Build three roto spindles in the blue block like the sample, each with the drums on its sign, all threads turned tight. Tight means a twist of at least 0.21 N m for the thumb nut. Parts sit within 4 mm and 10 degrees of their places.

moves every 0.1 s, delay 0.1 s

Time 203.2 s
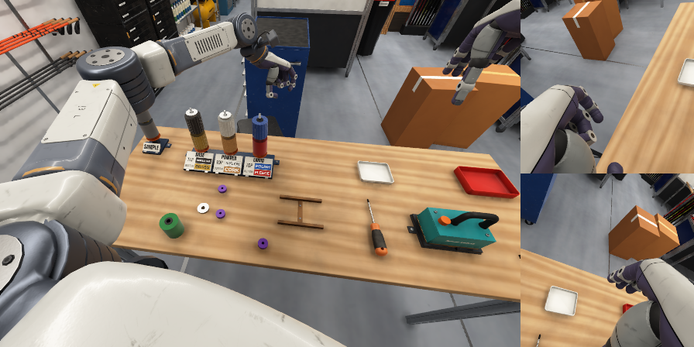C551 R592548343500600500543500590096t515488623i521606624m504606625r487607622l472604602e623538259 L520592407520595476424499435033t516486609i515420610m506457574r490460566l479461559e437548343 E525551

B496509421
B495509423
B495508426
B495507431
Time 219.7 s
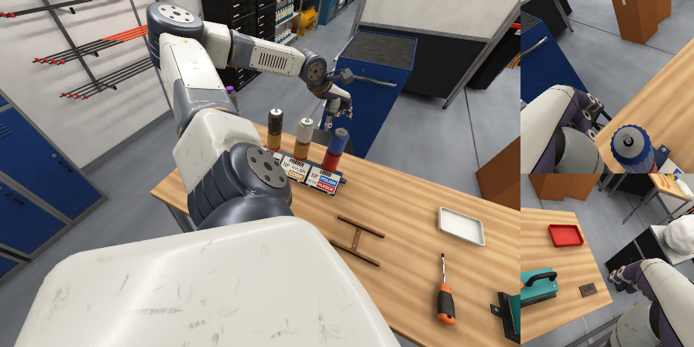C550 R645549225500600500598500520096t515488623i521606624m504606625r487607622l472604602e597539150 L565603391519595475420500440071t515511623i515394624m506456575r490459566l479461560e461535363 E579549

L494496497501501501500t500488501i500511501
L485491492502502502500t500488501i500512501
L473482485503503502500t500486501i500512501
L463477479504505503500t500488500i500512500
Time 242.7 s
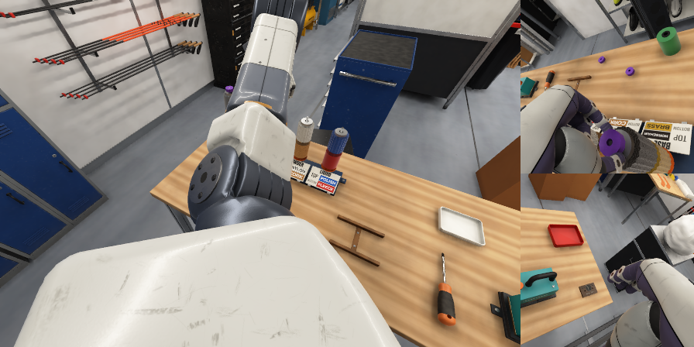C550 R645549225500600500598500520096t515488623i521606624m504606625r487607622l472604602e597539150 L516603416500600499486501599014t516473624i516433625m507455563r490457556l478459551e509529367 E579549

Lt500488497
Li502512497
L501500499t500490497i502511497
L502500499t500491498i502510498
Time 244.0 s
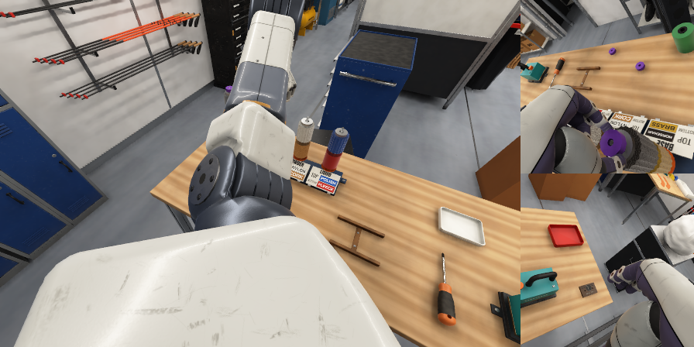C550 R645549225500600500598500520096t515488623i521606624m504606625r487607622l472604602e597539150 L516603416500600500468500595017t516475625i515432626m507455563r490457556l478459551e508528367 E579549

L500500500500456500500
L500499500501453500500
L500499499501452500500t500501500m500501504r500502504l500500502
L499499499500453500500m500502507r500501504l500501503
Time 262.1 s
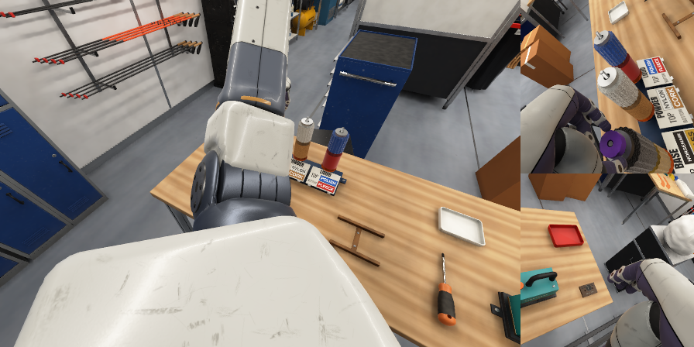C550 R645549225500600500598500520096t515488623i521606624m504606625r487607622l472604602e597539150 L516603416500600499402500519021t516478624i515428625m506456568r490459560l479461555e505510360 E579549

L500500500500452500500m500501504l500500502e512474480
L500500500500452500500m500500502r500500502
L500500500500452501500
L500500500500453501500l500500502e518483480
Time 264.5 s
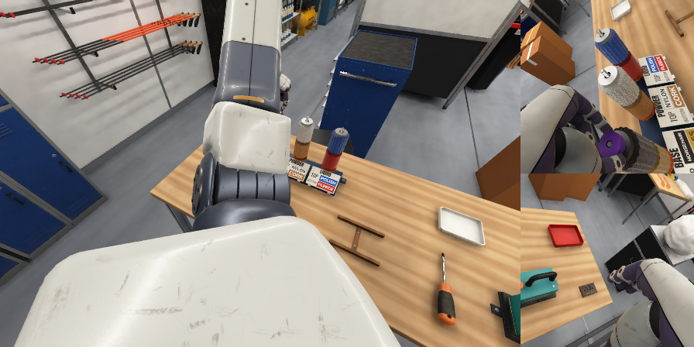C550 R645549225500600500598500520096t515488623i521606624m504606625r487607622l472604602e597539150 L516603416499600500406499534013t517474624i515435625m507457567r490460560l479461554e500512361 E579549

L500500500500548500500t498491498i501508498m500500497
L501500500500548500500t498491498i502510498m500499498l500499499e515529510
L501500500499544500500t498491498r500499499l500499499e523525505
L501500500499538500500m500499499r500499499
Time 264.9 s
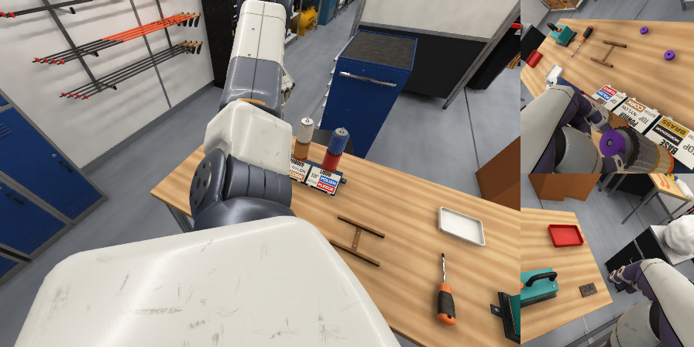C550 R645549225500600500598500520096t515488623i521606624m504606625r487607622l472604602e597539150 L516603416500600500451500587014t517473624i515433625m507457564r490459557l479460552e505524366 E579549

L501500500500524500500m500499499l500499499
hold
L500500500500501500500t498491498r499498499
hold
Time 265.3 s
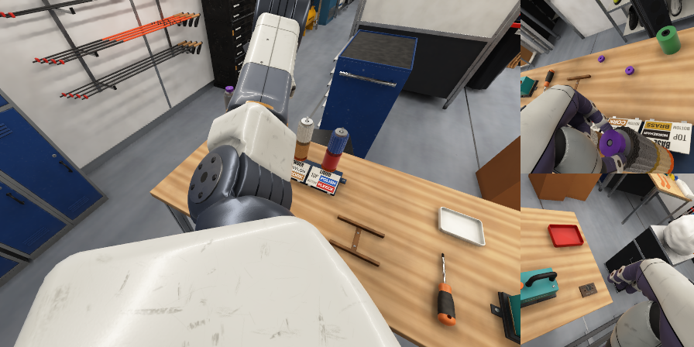C550 R645549225500600500598500520096t515488623i521606624m504606625r487607622l472604602e597539150 L516603416500600500486500599015t517474624i515433626m507455563r490459556l478459551e510529367 E579549

hold
L501500500500495500500t500493498i501508498
L501500500500488500500t500498500i500503500
L501500500500476500500t500501500i500499500r500501500
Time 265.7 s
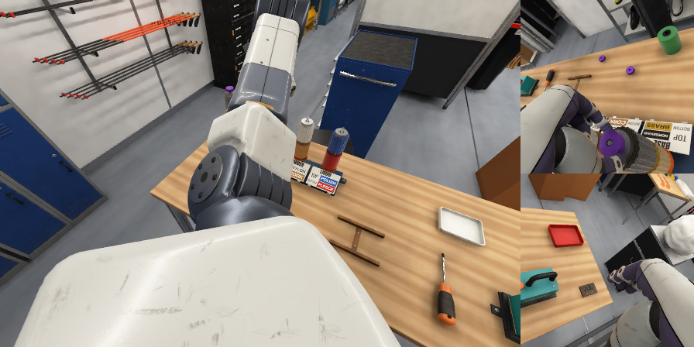C550 R645549225500600500598500520096t515488623i521606624m504606625r487607622l472604602e597539150 L516603416500600500483500599015t516474624i515433626m507455563r490457556l478458551e510529367 E579549

L500500500500464500500t501503500i500497500
L499501500500456500500t501505500i500495500e488478493
L499500500500452500500
L500499500500451500500t500502500m500501504r500500503l500501501
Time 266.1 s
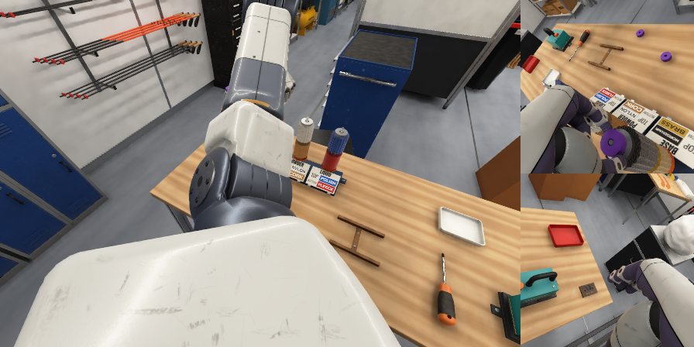C550 R645549225500600500598500520096t515488623i521606624m504606625r487607622l472604602e597539150 L516604416500600500447500585018t516476624i515431626m507455563r490458556l478459551e505523366 E579549

L500499499501451500500t499501500m500502507r500501504l501502505
L500500499501450500500t499500500m500502508r500502508l500501504e505468482
L500500500500451500500m500500506r500501506l501502504
L500500500500451500500m500499505l500501504
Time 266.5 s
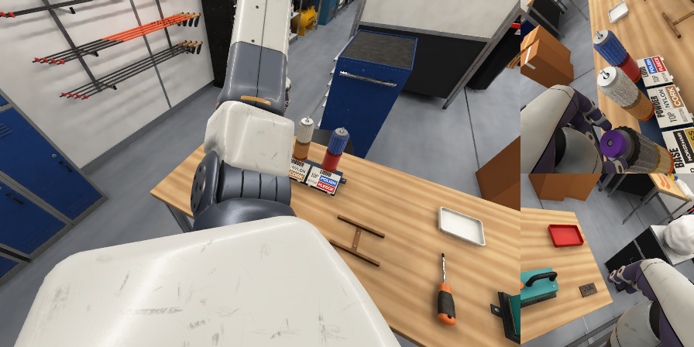C550 R645549225500600500598500520096t515488623i521606624m504606625r487607622l472604602e597539150 L516603416500600500402500519022t515479624i515427626m507457569r490459560l478460554e505510360 E579549

L500499500501451500500r500500502l501501504
L500499500501452501500r500500502l500499503e516476479
L500500500500452501500l501500502
L501501500500454500500
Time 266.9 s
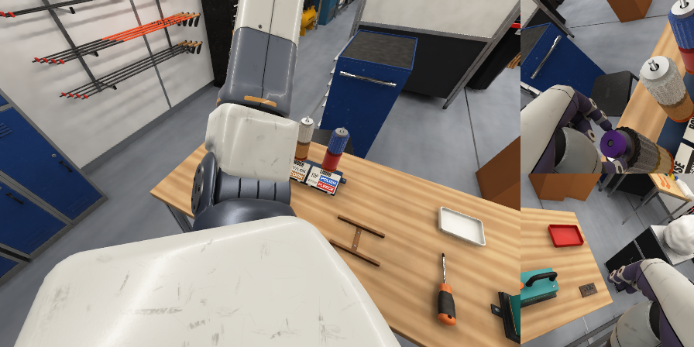C550 R645549225500600500598500520096t515488623i521606624m504606625r487607622l472604602e597539150 L516603416500600500414500449022t515479625i515427626m507456574r490460565l478461559e509499351 E579549

L501501500500460500500e505485484
L500500500500475501500e498489490
L499500500500491501500
hold
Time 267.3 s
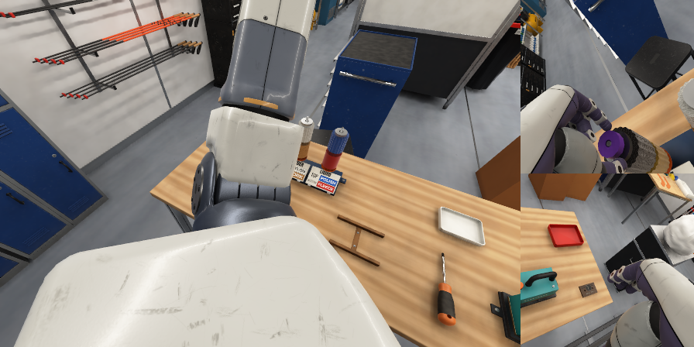C550 R645549225500600500598500520096t515488623i521606624m504606625r487607622l472604602e597539150 L516603416500600499452500412022t515479625i515427626m507456574r490460566l479461560e512493345 E579549

hold
hold
hold
L500500500500502500500t500494500i500507500e495500501
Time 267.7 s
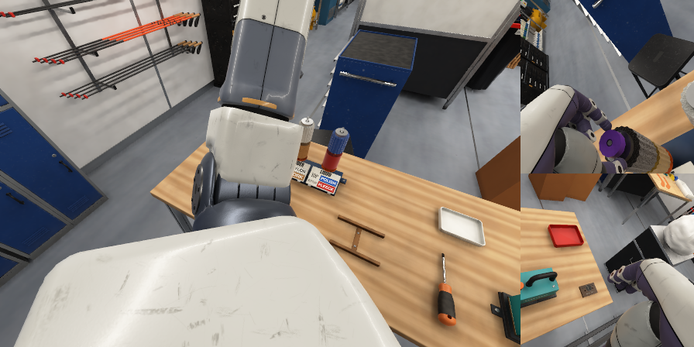C550 R645549225500600500598500520096t515488623i521606624m504606625r487607622l472604602e597539150 L516604416500600499455499411022t515479625i515427626m507456574r490460566l479461560e512493345 E579549

L500500500500505500500e488499502
L500500501500509500500e482500504
L500500501501516500500t500496499i500506498
L500500501501529500500t501488497i502514496m500500498r500500498l500499498
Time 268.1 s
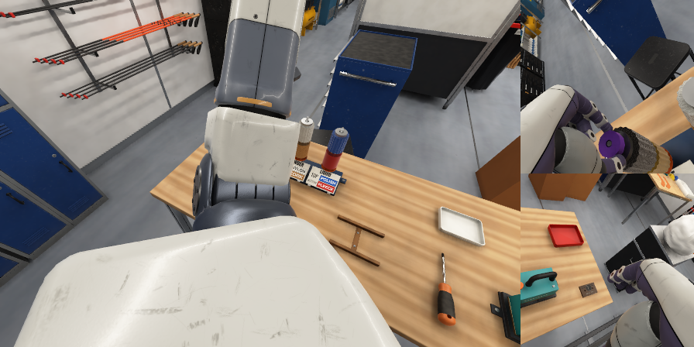C550 R645549225500600500598500520096t515488623i521606624m504606625r487607622l472604602e597539150 L516603416500600499449499414016t515475625i515432626m507456574r490460566l479461560e507493346 E579549

L500500501500541500500t501485496i502516495m500500497r500500497l501500497
L500500500499549500500t500485496i502514496
L500500500499552500500m500500497r500500497l501500497e491525522
L500500500500554499500t499487496m500500497r500500497e496530523
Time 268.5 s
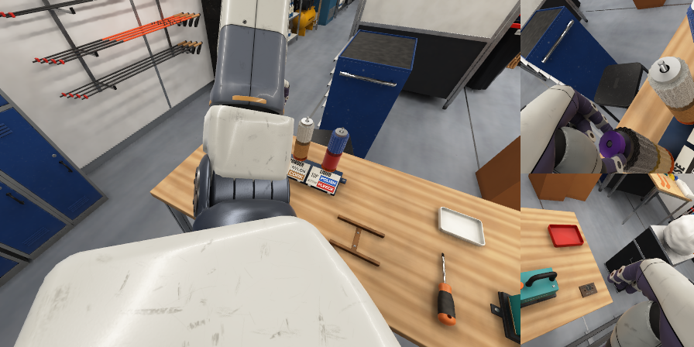C550 R645549225500600500598500520096t515488623i521606624m504606625r487607622l472604602e597539150 L516604416499600500411499454014t516474624i515434625m507456571r490460563l479461557e502498352 E579549

L500499500500555499500t499487497i502512497m500500497l500500498
L500499500499555500500t499488497m500500497r500500497l500500498e500536521
L501500501499556500500t499487497m500500497l500500498
L501500501500555500500t499488497m500500497r500499497l500499498
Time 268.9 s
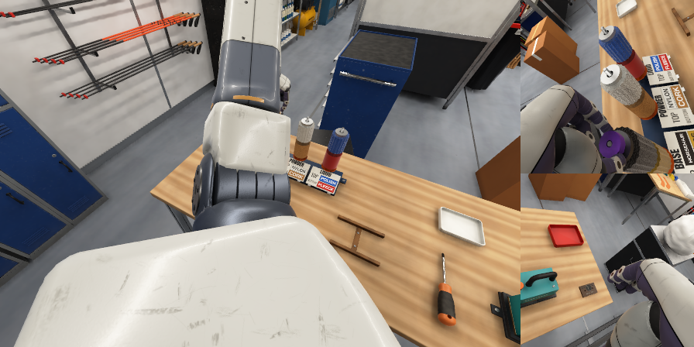C550 R645549225500600500598500520096t515488623i521606624m504606625r487607622l472604602e597539150 L516604416500600500405500531014t516474624i515434625m507456568r490460560l479461555e500511361 E579549

L500499501500554499500i501512497m500500497l500499498e511534514
L500499501500552500500t499489498i501511497m500500497r500499498e525530509
L501500501500545500500m500499498r500499498l500499499
L502500500499528500500t499492498i502511497l500499499
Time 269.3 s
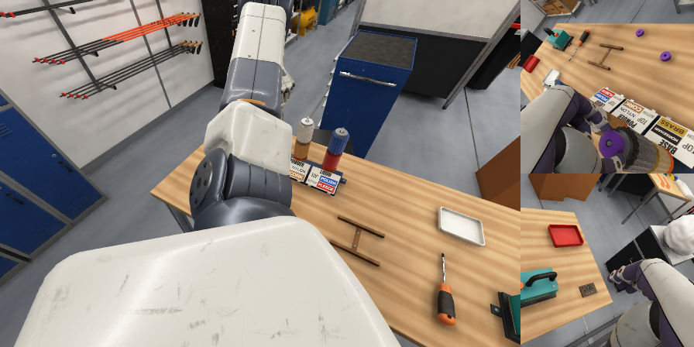C550 R646549225500600500598500520096t515488623i521606624m504606625r487607622l472604602e597539150 L516604416500600500455500589014t516474624i515433626m507456564r490459557l478460552e506525367 E579549

Lt499493498i502509498r499499499l500499499
Lt499495498i502507498r499499500l500499500
Li501507498m500500501
Lt499491498i501509498
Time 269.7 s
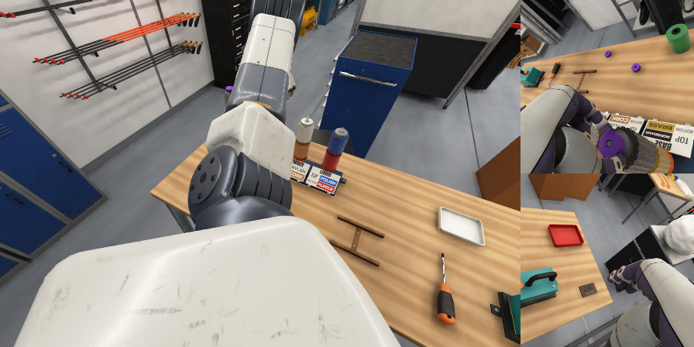C550 R645549225500600500598500520096t515488623i521606624m504606625r487607622l472604602e597539150 L516604416500600499478501598015t515474624i515433626m507455563r490458556l478459551e509529367 E579549

hold
L501499500501496500500t500497499i501504499
L501499500501490500500t500501500i500499500m500500499e500495499
L501499500500478500500t500504500i500497500
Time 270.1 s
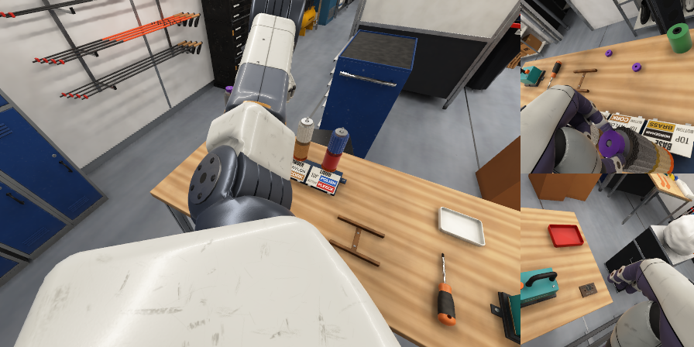C550 R645549225500600500598500520096t515488623i521606624m504606625r487607622l472604602e597539150 L516604416500600500476500597015t515474624i515433626m507455564r489458557l478458551e508528367 E579549

L500500500500466500500t500504500i500496500
L499500500500458500500
L499500500500454500500i500497500m500501505r500502503l500501501
L500499500500453500500m500502507r501503504l501502505e498471487
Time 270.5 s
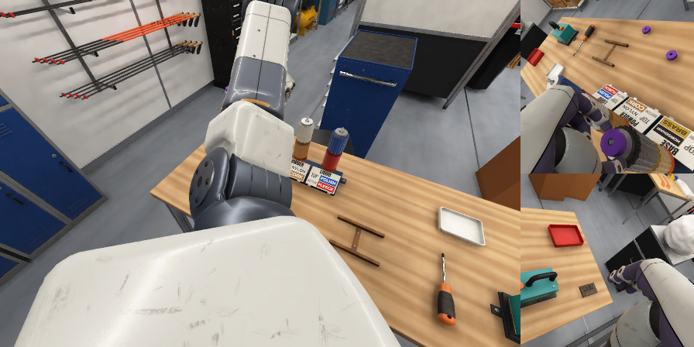C550 R645549225500600500598500520096t515488623i521606624m504606625r487607622l472604602e597539150 L516604416499600500436500577021t515478624i516429626m507455563r489458557l478458551e505522366 E579549

L500499499501453500500m499501508r500501506l500501503
L501500500501453500500m499500506r500500505l501502504
L501500500500453500500m500500504r500500503l501502503
L499500500500453500500m500500502r500500502l501501503e510473481
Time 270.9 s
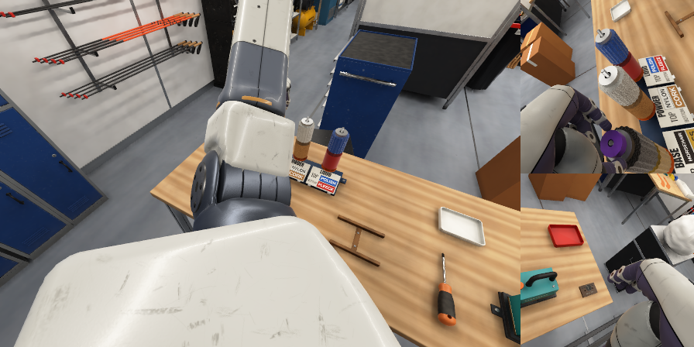C550 R645549225500600500598500520096t515488623i521606624m504606625r487607622l472604602e597539150 L516604416500600500402500518022t515479624i515427626m506457571r490460562l478460555e505510360 E579549

L499500500501453500500m500500502r500500502
L500500500501453501500r500500502l500500501
L501500500500453501500l500500501e517480479
L501500500500455500500l500500501
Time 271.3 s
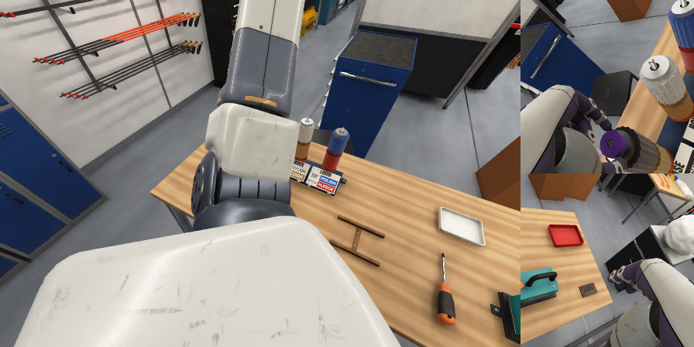C550 R645549225500600500598500520096t515488623i521606624m504606625r487607622l472604602e597539150 L516604416500600500414500449022t515479624i515427626m506457574r490460565l479461558e509499352 E579549

L500500500501460500500e506485484
L499500500500475501500e497489491
hold
L500500501500499500500
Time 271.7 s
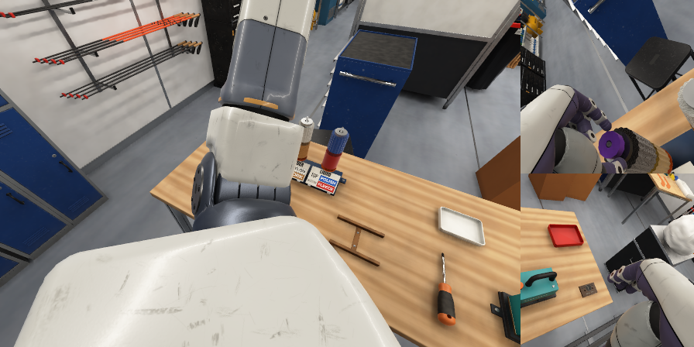C550 R645549225500600500598500520096t515488623i521606624m504606625r487607622l472604602e597539150 L516604416500600499453500412022t515479624i515427626m506457574r490460566l478461559e512493345 E579549

hold
L501500500
Lt500496501i500505500
L500500500500502500500e495500501
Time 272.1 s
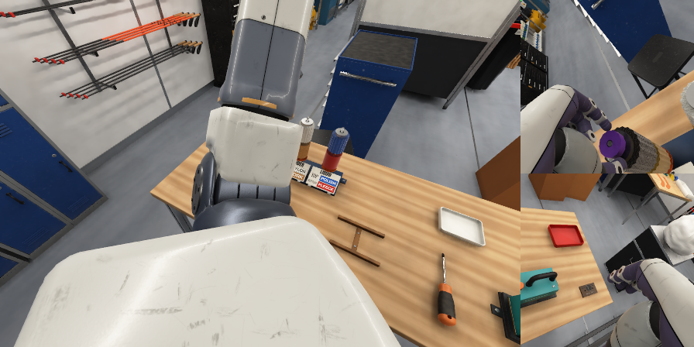C550 R645549225500600500598500520096t515488623i521606624m504606625r487607622l472604602e597539150 L516604416500600499454499411022t515479624i515427626m506457574r490460566l478461559e512493345 E579549

L499500500500504500500t500496500i500506500e489499502
L499500500500509500500t500497499i500503499e482500504
L500500501501515500500t500487497i501513497m500500498r500499499l501499499
L500500501501524500500t501479494i503521493m500500497r500500497l501499497
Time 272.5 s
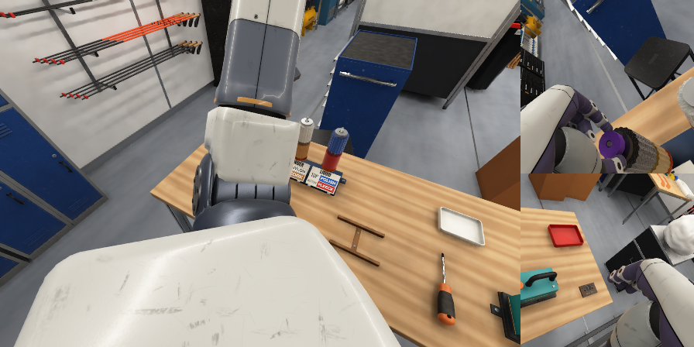C550 R645549225500600500598500520096t515488623i521606624m504606625r487607622l472604602e597539150 L516604416500600499448499414016t516475624i515432626m506457574r490460566l478461559e507493346 E579549

L500500501500532500500t502471490i504529489m500500497
L500500500499539500500t502472490i504526490m500500497r500500497
L500500500499542500500t501475491i503524491m500500497r500500497l500500498
L500500500500539500500t501478493i504521493m500500497l500500498
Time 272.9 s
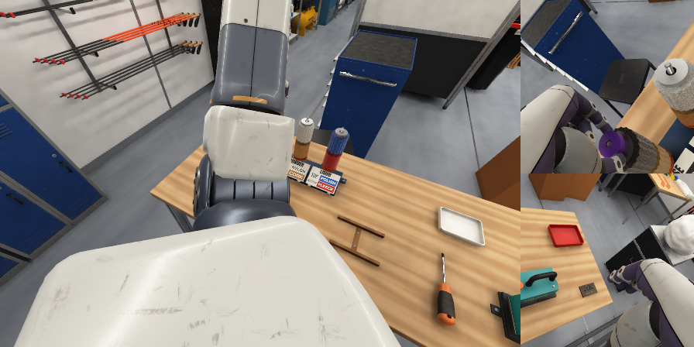C550 R645549225500600500598500520096t515488623i521606624m504606625r487607622l472604602e597539150 L516604416500600500416500445013t516473624i515435625m506457571r490460563l479460556e502497351 E579549

L500500500500535499500t500481494i503518494m500500497r500500497l500499498
L500500500500528499500t499484496i503516496m500500497r500500497l500499498e498517512
L500500501500522500500t499487496i502513496m500500497l500499498
L500500501500513500500t498488497i502512497m500500497r500499497l500499498
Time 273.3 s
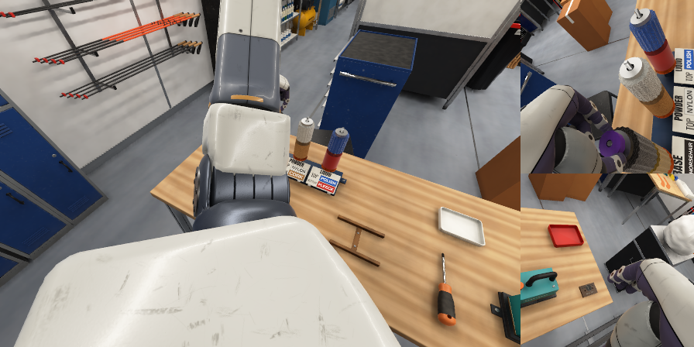C550 R645549225500600500598500520096t515488623i521606624m504606625r487607622l472604602e597539150 L516604416500600500400500493013t517473624i515434625m506457567r490460559l479460554e500504357 E579549

Lt498490498i502510497l500499498
Lt497489498i501511497m500499498
Lt498487497i502513497r500499499
L500500500500501500500t498483495i502517495m500499499r499498500
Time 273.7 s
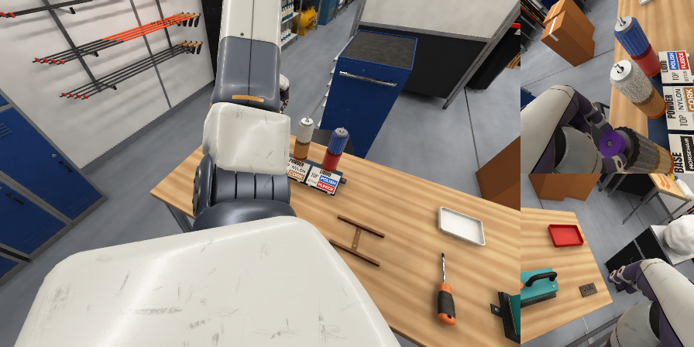C550 R645549225500600500598500520096t515488623i521606624m504606625r487607622l472604602e597539150 L516604416500600500400500504014t517474624i515433625m506456564r490459557l478458551e500506358 E579549

L501500501500510500500t500470489i505529488m500500501l500500501
L501500501500519500500t502460481i508539479m500500501
L500500501500523500500t502460481i507540479m500499500l501500500
L500500500500522500500t502459481r500500499
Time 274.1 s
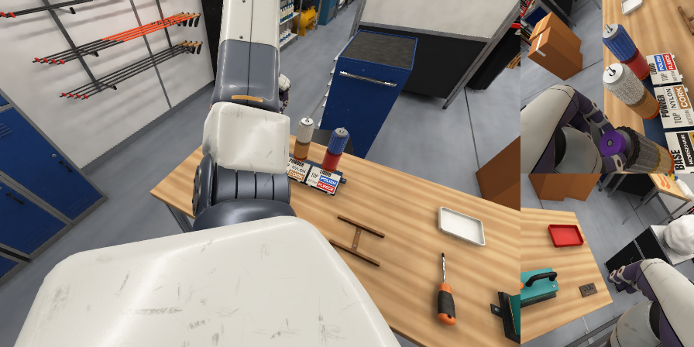C550 R645549225500600500598500520096t515488623i521606624m504606625r487607622l472604602e597539150 L516604416500600500402500522013t517473624i516434625m506456564r489457557l478458552e499509360 E579549

L500500500500514500500l500500499
Lm500500499
L501500500500501500500
hold
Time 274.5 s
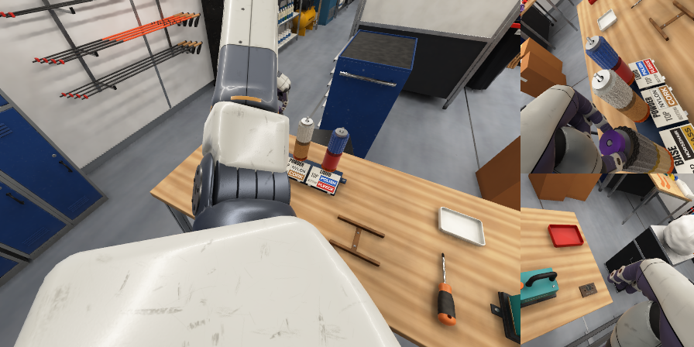C550 R645549225500600500598500520096t515488623i521606624m504606625r487607622l472604602e597539150 L516604416500600500407500537013t517472624i515434625m506455563r490457556l478458551e499512362 E579549

L501500501500502500500
L501500501500509500500
L501500500500516500500
L500500501500519500500
L500500501500518500500e507513506
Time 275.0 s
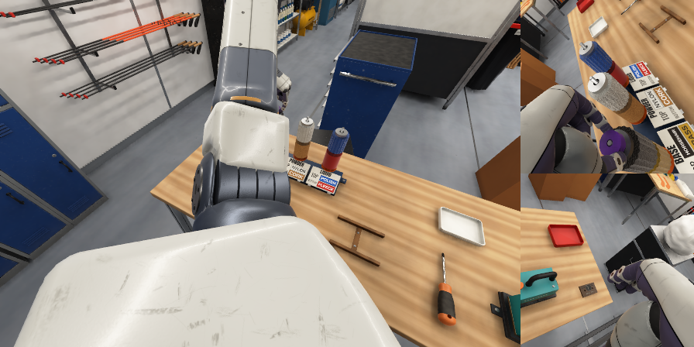C550 R645549225500600500598500520096t515488623i521606624m504606625r487607622l472604602e597539150 L516604416500600500412500548013t518472624i515434625m506455563r490457556l478458551e499515363 E579549

L500500500500512500500t500460481
hold
hold
hold
